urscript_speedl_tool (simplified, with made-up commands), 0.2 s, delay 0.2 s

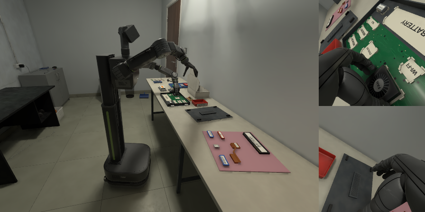R 254 254 1188, 0 100 0, 100 0 -5, 81, tips 13 -10 103, 18 89 104, 3 90 105, -11 90 102, -24 88 86. L 187 536 1555, 1 100 -1, -23 1 97, 59, tips 13 -3 105, 19 -75 106, 5 -74 105, -8 -34 55, -18 -33 49. Base. Camera 572, 0 41 91, 100 -1 0

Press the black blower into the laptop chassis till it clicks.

right: speedl(in_tool([0.000, 0.000, 0.000, 0.00, 0.00, 0.00]), a=5)
right: rq_move(0)
right: set_thumb([0.000, 0.000, 0.000])
right: set_index([0.000, 0.000, 0.000])
right: set_middle([0.000, 0.000, 0.000])
right: set_ring([0.000, 0.000, 0.000])
right: set_little([0.000, 0.000, 0.000])
left: speedl(in_tool([0.002, -0.001, -0.001, 0.00, 0.00, 0.00]), a=5)
left: rq_move(51)
left: set_thumb([0.000, 0.000, 0.000])
left: set_index([0.000, 0.000, 0.000])
left: set_middle([0.000, 0.000, 0.000])
left: set_ring([0.000, 0.000, 0.000])
left: set_little([0.000, 0.000, 0.000])
set_base([0.000, 0.000, 0.00])
